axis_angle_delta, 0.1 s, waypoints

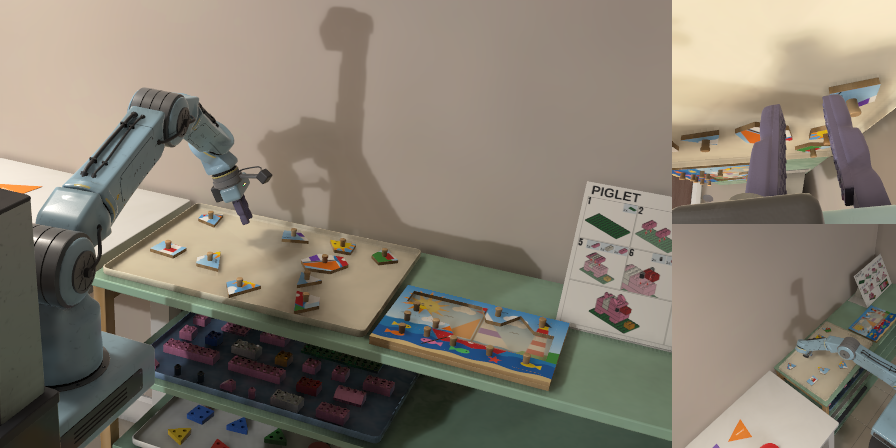R 755 18 70, 10 -41 -91, 97 26 -1, 23. Base. Camera -911 -811 859, 86 31 -39, 37 -93 7

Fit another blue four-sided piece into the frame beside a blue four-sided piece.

position: 7.3 11.5 -0.5; rotation: -0.09 -0.08 0.99 37.9
base: 0.0 -0.1 0.0
